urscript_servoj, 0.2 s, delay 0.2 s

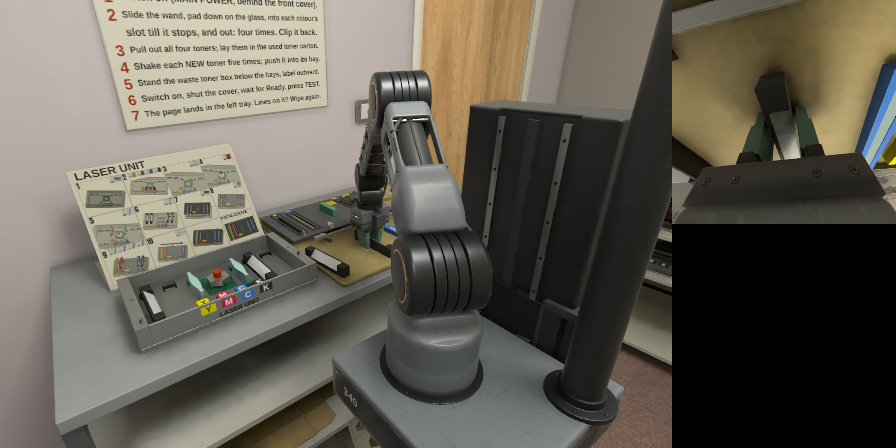R joints 117 42 93 0 45 -29, -169 -443 17, 0 0 -100, -100 -3 0, 29. Torso joints 496. Base. Camera 428 312 495, -50 -77 -40, -83 55 -4
servoj([2.0488, 0.7319, 1.6272, 0.0019, 0.7843, -0.5066])
rq_move(176)
set_torso([0.496])
set_base([0.000, 0.000, 0.0000])

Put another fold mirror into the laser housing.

servoj([2.0488, 0.7326, 1.6263, 0.0019, 0.7846, -0.5154])
rq_move(194)
set_base([0.000, 0.000, 0.0005])
